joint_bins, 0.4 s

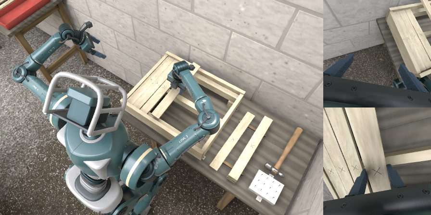R joints 100 22 -96 83 -79 80 59, 517 -44 174, 5 15 -99, 2 -99 -15, 46. L joints 83 92 -56 113 -76 79 -6, 420 390 303, 51 -28 -81, -49 -87 -1, 110. Torso joints 258. Base. Camera -117 -489 1287, 38 34 -86, 61 -79 -5

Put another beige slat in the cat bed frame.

121 120 127 125 123 118 133 85 128 128 128 128 128 128 128 255 128 128 128 128
